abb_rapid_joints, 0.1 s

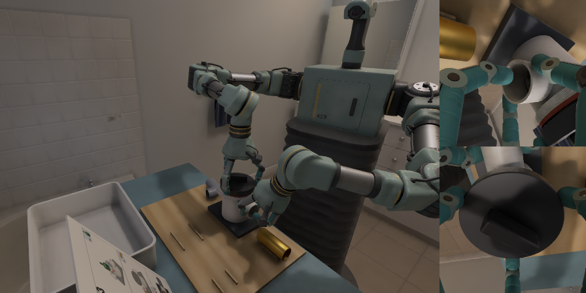R joints 97 35 -99 106 -117 101 -86, 483 -150 145, 0 1 -100, 57 -82 -1, 98, tips 0 -58 146, 49 28 146, -49 28 146. L joints 69 14 -72 83 -119 91 -8, 504 -73 81, -13 -49 -86, 74 -63 25, 31, tips 0 30 146, 7 -4 138, -26 -19 146. Torso joints 400. Base. Camera 1000 179 525, -73 -56 -40, -62 78 3
T_ROB_R: MoveAbsJ [97.3,34.9,-98.6,105.6,-116.5,100.6,-85.6], vmax, fine, tool0;
T_ROB_R: g_MoveTo 98.1;
T_ROB_R: Set_thumb [0.0,-58.3,146.3];
T_ROB_R: Set_index [49.1,27.7,146.4];
T_ROB_R: Set_middle [-49.0,28.3,146.4];
T_ROB_L: MoveAbsJ [69.3,14.0,-72.2,82.7,-119.0,90.9,-8.2], vmax, fine, tool0;
T_ROB_L: g_MoveTo 30.6;
T_ROB_L: Set_thumb [0.0,29.8,146.1];
T_ROB_L: Set_index [7.3,-4.2,138.3];
T_ROB_L: Set_middle [-25.5,-18.8,145.9];
Set_torso [400.2];
Set_base [0.0,0.0,0.0];

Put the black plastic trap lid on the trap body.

T_ROB_R: MoveAbsJ [96.4,35.0,-98.8,105.7,-117.1,99.9,-85.2], vmax, fine, tool0;
T_ROB_R: g_MoveTo 83.2;
T_ROB_R: Set_thumb [0.0,-35.2,144.4];
T_ROB_R: Set_index [17.8,10.7,140.4];
T_ROB_R: Set_middle [-18.1,11.9,140.4];
T_ROB_L: MoveAbsJ [69.3,14.0,-72.2,82.7,-119.1,90.8,-8.3], vmax, fine, tool0;
T_ROB_L: g_MoveTo 15.6;
T_ROB_L: Set_thumb [0.0,13.6,140.4];
T_ROB_L: Set_index [8.9,-4.7,138.9];
T_ROB_L: Set_middle [-9.5,2.2,136.9];
